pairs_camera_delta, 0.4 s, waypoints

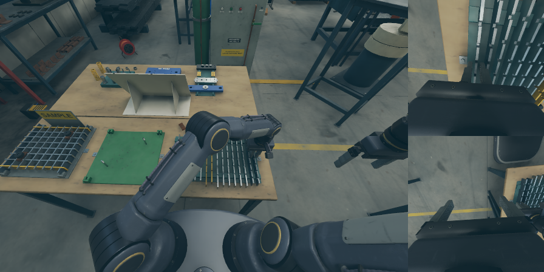R 496 90 511, 0 60 80, -100 -2 2, 110. L 248 94 784, 0 60 80, -100 -2 1, 17. Base. Camera 723, 0 -60 -80

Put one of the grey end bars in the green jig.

R: position x=+0 y=+0 z=+0 rotation rx=+0.0 ry=+0.0 rz=+0.0 | L: position x=+0 y=+1 z=+2 rotation rx=+0.2 ry=+0.4 rz=-0.1 grip=-17 | base forward=+0 left=+0 turn_left=+0.0
